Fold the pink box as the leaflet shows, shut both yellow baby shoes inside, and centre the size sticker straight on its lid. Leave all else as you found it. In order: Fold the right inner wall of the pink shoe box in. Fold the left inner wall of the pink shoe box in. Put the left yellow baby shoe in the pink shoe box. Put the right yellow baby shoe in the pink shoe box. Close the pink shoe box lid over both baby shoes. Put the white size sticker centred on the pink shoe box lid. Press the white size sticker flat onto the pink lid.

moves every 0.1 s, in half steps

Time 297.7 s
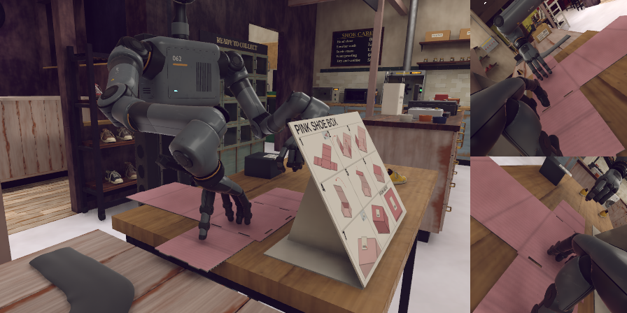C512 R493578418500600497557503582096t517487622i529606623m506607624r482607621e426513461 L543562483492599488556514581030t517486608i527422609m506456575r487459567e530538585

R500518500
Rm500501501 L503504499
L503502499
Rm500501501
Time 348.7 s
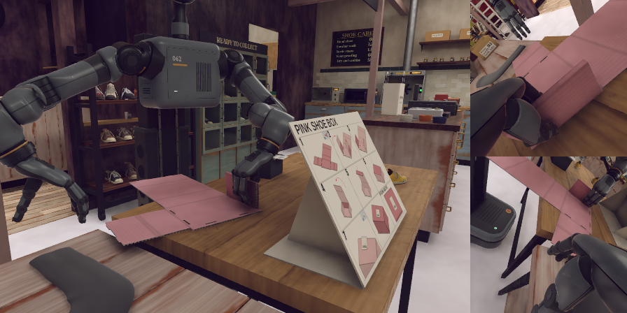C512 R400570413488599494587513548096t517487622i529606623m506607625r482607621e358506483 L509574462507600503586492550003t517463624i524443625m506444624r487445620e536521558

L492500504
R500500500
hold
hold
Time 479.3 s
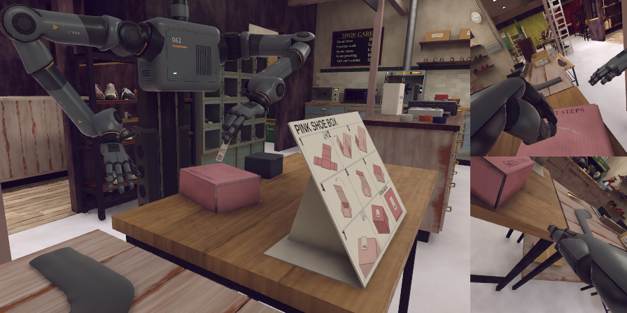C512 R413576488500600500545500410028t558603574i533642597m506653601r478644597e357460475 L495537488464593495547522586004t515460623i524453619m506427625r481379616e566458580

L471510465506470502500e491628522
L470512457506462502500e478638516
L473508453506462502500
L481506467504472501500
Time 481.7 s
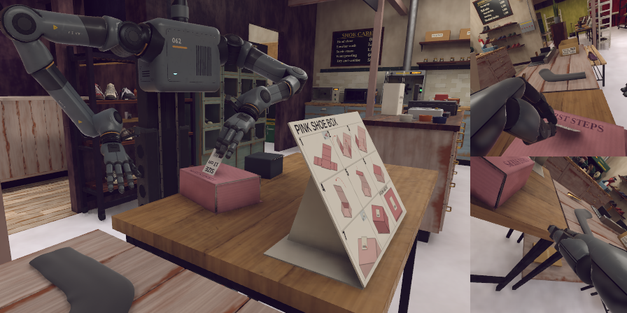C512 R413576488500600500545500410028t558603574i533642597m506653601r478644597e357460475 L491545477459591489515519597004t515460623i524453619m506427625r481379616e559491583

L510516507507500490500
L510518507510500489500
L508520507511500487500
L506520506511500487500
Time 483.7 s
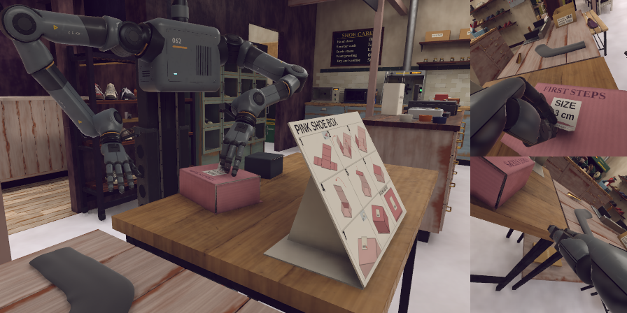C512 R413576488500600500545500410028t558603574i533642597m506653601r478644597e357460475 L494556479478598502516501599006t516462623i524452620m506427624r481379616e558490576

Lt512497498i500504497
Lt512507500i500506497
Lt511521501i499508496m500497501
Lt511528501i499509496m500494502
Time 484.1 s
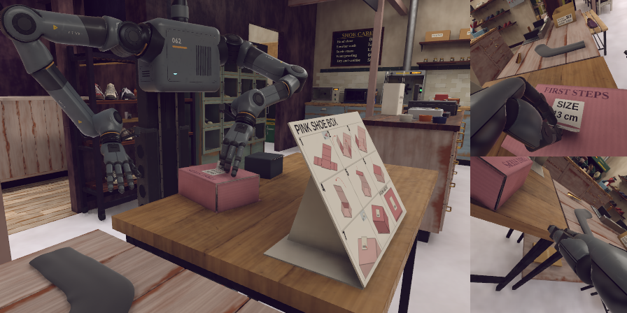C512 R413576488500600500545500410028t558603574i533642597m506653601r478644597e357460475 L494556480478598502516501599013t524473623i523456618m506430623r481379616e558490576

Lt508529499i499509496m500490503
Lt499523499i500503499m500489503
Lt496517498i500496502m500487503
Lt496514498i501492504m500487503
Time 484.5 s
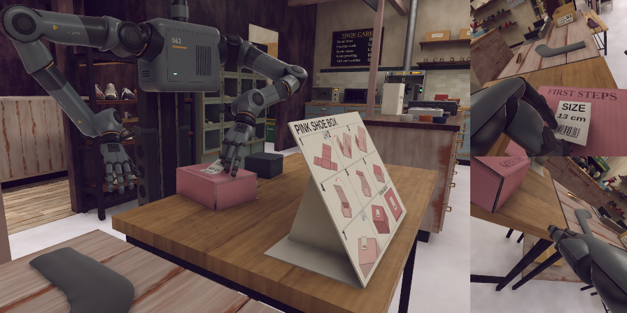C512 R413576488500600500545500410028t558603574i533642597m506653601r478644597e357460475 L494556480479598502516501599036t525496623i523459617m506427624r481379616e558490576

Lt498513498
Lt500502500m500490503
Lt501494501i500499500m500493502
Lt501491502m500495503
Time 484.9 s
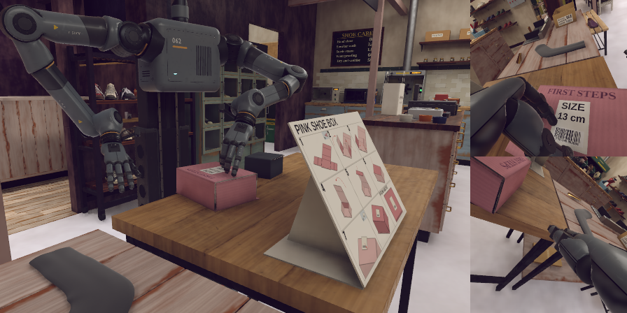C512 R413576488500600500545500411028t558603574i533642597m506653601r478644597e357460475 L494556480478598502516501599043t524499622i524454619m506425624r481379616e558490577

Lt501493501m500497503
Lm500499502
L500508500t492496500i501483505m500497500r502516505
L499498502t492493500i503469506m500496500r502522505
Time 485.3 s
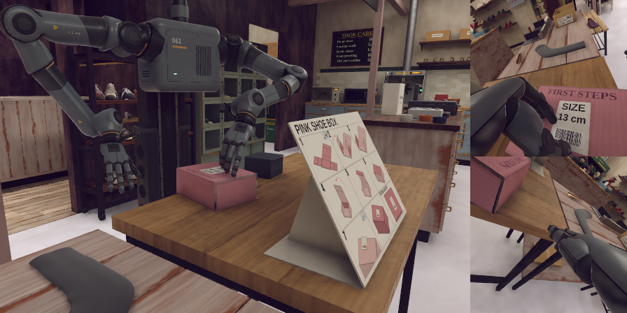C512 R413576488500600500545500410028t558603574i533642597m506653601r478644597e357460475 L494556480478598502516501599040t521493623i524445622m506426624r481388619e558490577

L499486502502502501500t493493500r502522504
L496478501501508498500t498493500r501515501
L493478502499514496500t499494500r501513500
L488486505497522495500t500497500i500501500m500501500r501515500
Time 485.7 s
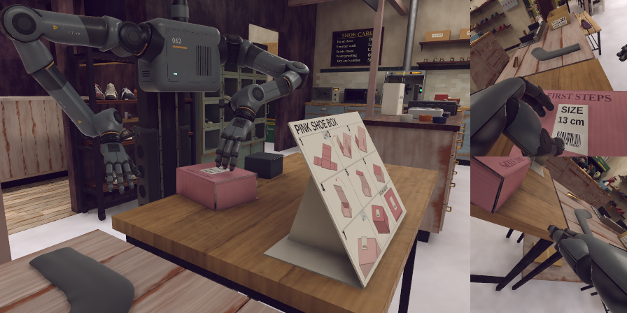C512 R413576488500600500545500410028t558603574i533642597m506653601r478644597e357460475 L493552481481598504523501597045t517485623i526423625m506423625r484410621e559487575

L486492506494530492500i500499500m500499500r500502500e507464479
L485494508495534490500t500498500i500502500m500501500r500502500
L485496508495534490500t500499500i500499500m500499500r501508500
L483496507494534492500r501510500
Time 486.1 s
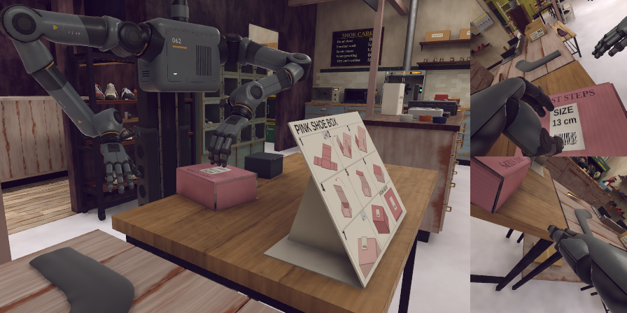C512 R413576488500600500545500410028t558603574i533642597m506653601r478644597e357460475 L490551482489599504547502588043t517483623i526424625m506423625r484418621e561479571

L483496507494534492500
L483494507495534490500
L482496509495534490500
L482496509494534492500
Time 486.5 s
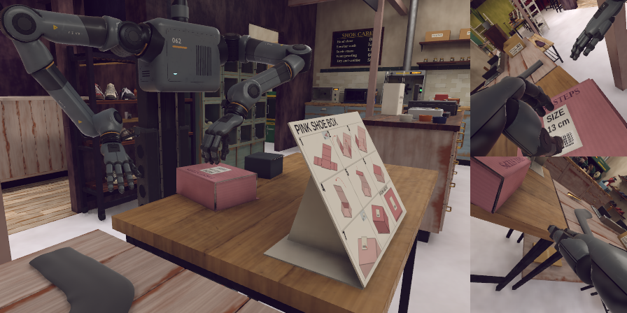C512 R413576488500600500545500410028t558603574i533642597m506653601r478644597e357460475 L486551484497600501568501573044t517483623i526423625m506422625r485423621e560472565

L483496507494530492500
L490498505497518495500
hold
hold
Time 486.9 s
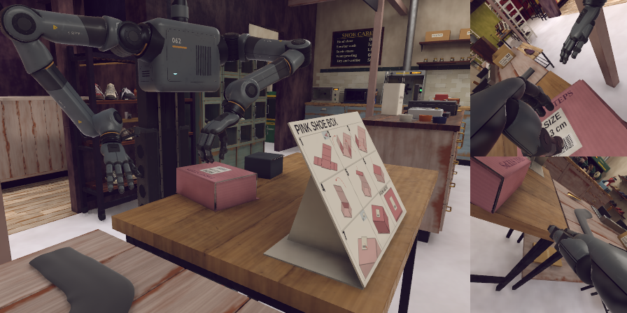C512 R413576488500600500545500410028t558603574i533642597m506653601r478644597e357460475 L485550485500600500576501565044t517483623i526423625m506422625r485423621e559468562

L500500500500500500500
L500502500
L500512500
L500522500
L500526500
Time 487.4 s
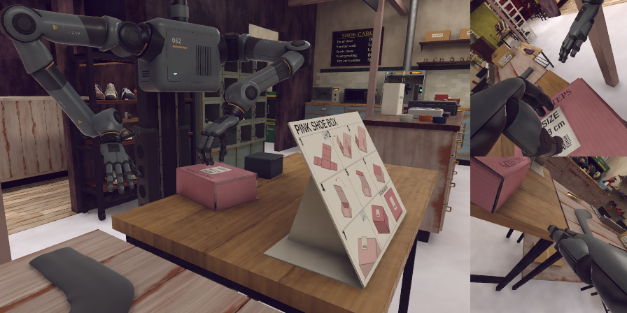C512 R413576488500600500545500410028t558603574i533642597m506653601r478644597e357460475 L485553485500600500576501565044t517483623i526423625m506422625r485423621e559469561

L500524500
L500518500
L500514500
L500512500
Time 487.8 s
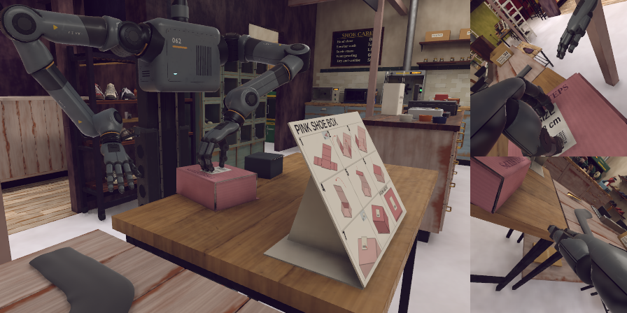C512 R413576488500600500545500410028t558603574i533642597m506653601r478644597e357460475 L485557484500600500576501565044t517484623i526423625m506422625r485423621e558472561

L499512502
L501512503
hold
Lt501499501m500501500
Lt501497500i500502500
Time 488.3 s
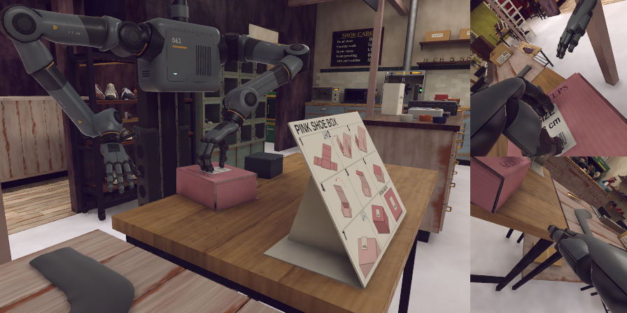C512 R413576488500600500545500410028t558603574i533642597m506653601r478644597e357460475 L485557484500600500576500565044t516484623i526423625m506423624r485423621e558472561

L503512503499500502500t501493500i500504500m500502500
L503512503493500508500t501492499i500504499
L505510504489500513500t501494500
L505512504490500511500t500500501i500497500m500499500
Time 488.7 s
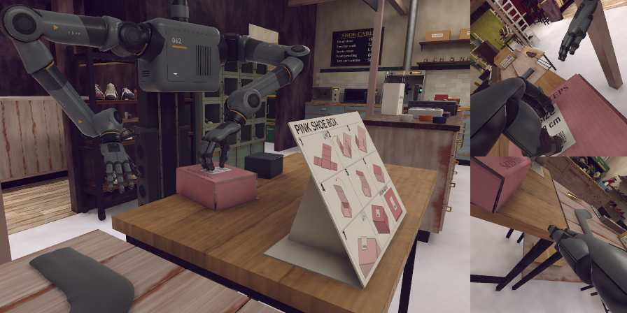C512 R413576489500600500545500411028t558603574i533642597m506653601r478644597e357460475 L485556485495600495576507564039t517482623i526427624m506424624r485423621e559473563

Lt500501501
hold
L500516500t500502500
hold
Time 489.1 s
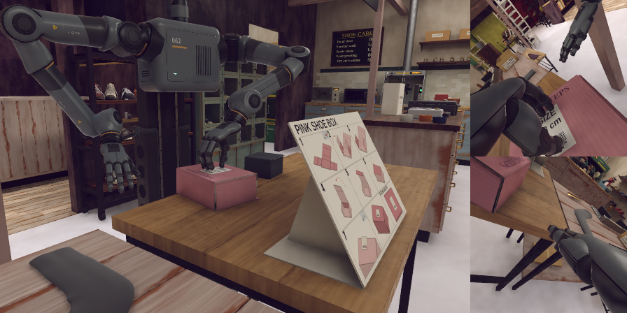C512 R413576488500600500545500410028t558603574i533642597m506653601r478644597e357460475 L485556485495600494576508564043t517483623i526424624m506423624r485423621e559474565

Lt500501500
L502512501t500504500i500497500m500497500r500497500
L503494503t500511500i501491500m500491500r499492500e503490503
L509474505499500504500t500519500i501486500m500486500r499487500
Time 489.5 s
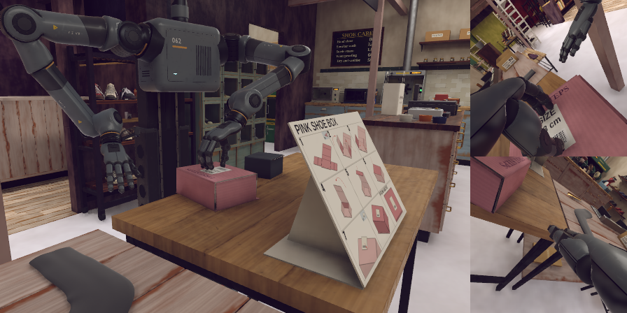C512 R413576488500600500545500410028t558603574i533642597m506653601r478644597e357460475 L485555485494600494576508564055t517489623i527418625m506418624r484418621e560473565

L524452510496502505500t500521499i502483500m500483500r499484500
L541444522496506505500t500517499i502483500m500483500r499484500
L556440529496508505500t500513498i501485499m500483500r499487500
L564440531496508505500m500489500e515418545
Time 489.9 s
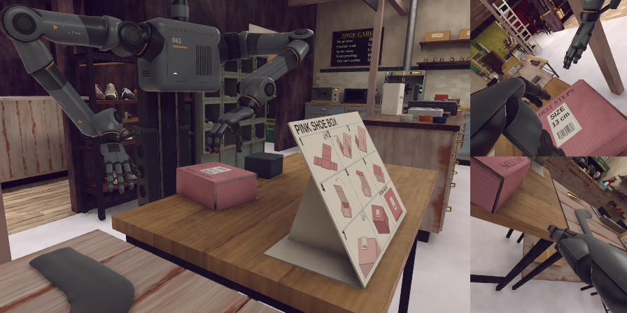C512 R413576488500600500545500410028t558603574i533642597m506653601r478644597e357460475 L495543490490599492578513561096t517510622i529396624m506396625r483399621e563457570

L567440532497510503500i500496499r499494500
L564440535499510504500r500495500
L566438536498510506500
L562444535498510506500
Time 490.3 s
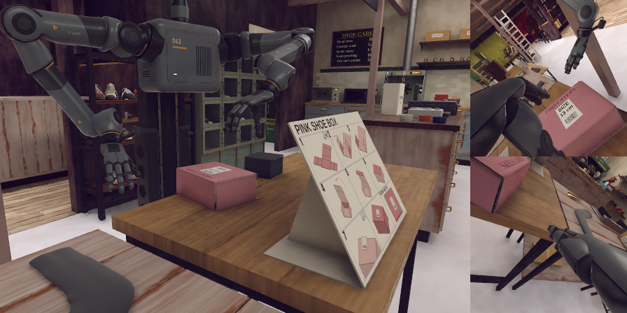C512 R413576488500600500545500410028t558603574i533642597m506653601r478644597e357460475 L509530497486598490582517555096t517513621i529394624m506393625r482393621e567452587

L539464521499508504500e503494543
Le501496511
L501500498
hold
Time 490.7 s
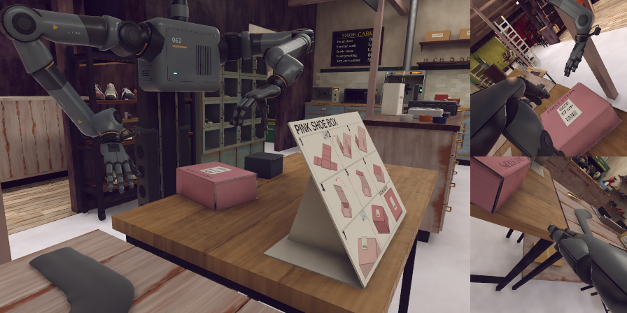C512 R413576488500600500545500410028t558603574i533642597m506653601r478644597e357460475 L512527498485598490583518553096t517513621i529394624m506393625r482393621e568452592

hold
L501498503
hold
hold
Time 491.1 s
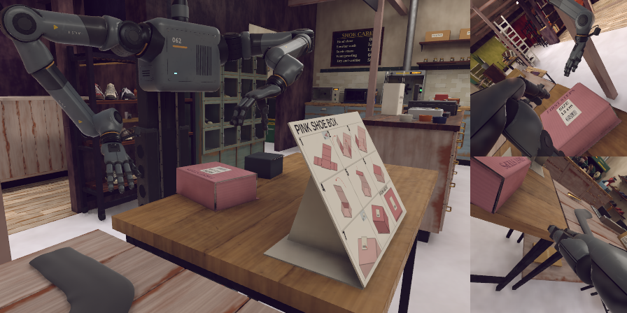C512 R413576488500600500545500410028t558603574i533642597m506653601r478644597e357460475 L512527499485598490583518553096t517513621i529394624m506393625r482393621e568452592

hold
hold
hold
hold
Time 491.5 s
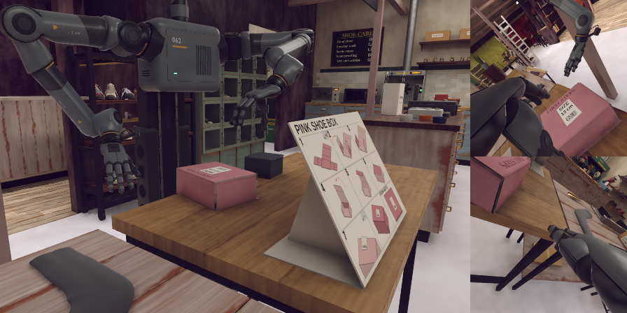C512 R413576488500600500545500410028t558603574i533642597m506653601r478644597e357460475 L512527499485598490583518553096t517513621i529394624m506393625r482393621e568452592

hold
hold
hold
hold
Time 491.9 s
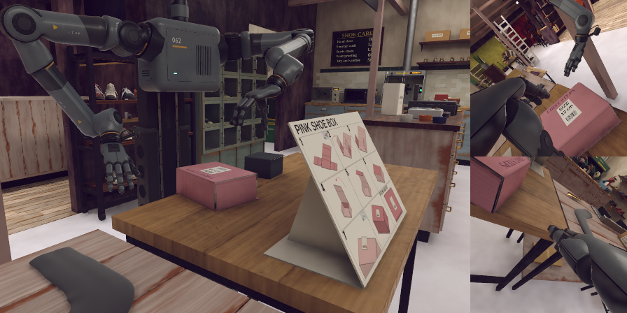C512 R413576488500600500545500410028t558603574i533642597m506653601r478644597e357460475 L512527499485598490583518553096t517513621i529394624m506393625r482393621e568452592

hold
hold
hold
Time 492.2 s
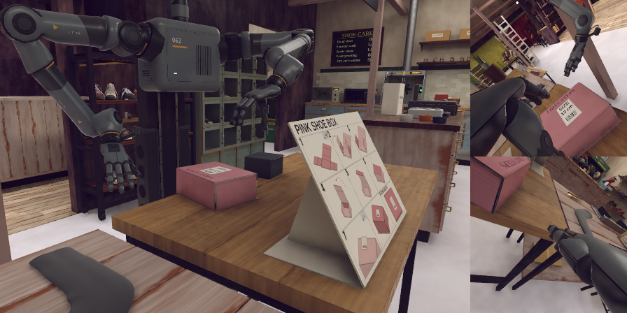C512 R413576488500600500545500410028t558603574i533642597m506653601r478644597e357460475 L512527499485598490583518553096t517513621i529394624m506393625r482393621e568452592

hold
hold
hold
hold
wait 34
done
